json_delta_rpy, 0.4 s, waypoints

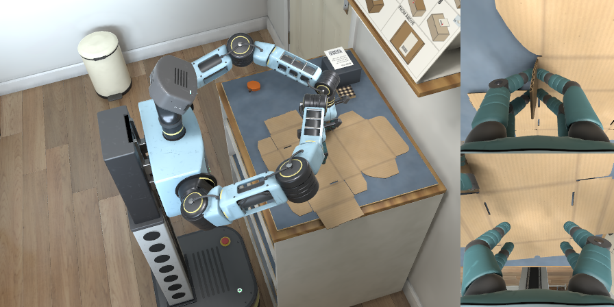R 476 -26 108, 0 0 -100, 0 -100 0, 79, tips 19 -48 131, 19 48 131, -19 47 132, -19 -48 131. L 568 104 46, -1 0 -100, 9 -100 0, 0, tips 19 4 130, 19 -8 130, -19 -8 130, -19 5 130. Base. Camera 70 -973 1422, 9 61 -78, 96 -26 -10

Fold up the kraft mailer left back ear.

{"right": {"position": {"x": -0.4, "y": 0.2, "z": -52.8}, "rotation": {"roll": 0.2, "pitch": 0.0, "yaw": 0.0}, "thumb": {"thumb_x": -0.1, "thumb_y": -0.6, "thumb_z": 0.5}, "index": {"index_x": 0.0, "index_y": 0.1, "index_z": -0.1}, "middle": {"middle_x": 0.0, "middle_y": 0.4, "middle_z": 0.0}, "ring": {"ring_x": 0.0, "ring_y": 0.4, "ring_z": 0.0}}, "left": {"position": {"x": 11.5, "y": 10.4, "z": -2.0}, "rotation": {"roll": 0.2, "pitch": -0.1, "yaw": -5.1}, "thumb": {"thumb_x": 0.0, "thumb_y": -18.3, "thumb_z": -11.3}, "index": {"index_x": 0.0, "index_y": 29.1, "index_z": -19.3}, "middle": {"middle_x": 0.0, "middle_y": 28.9, "middle_z": -19.2}, "ring": {"ring_x": 0.0, "ring_y": -27.8, "ring_z": -19.8}}}
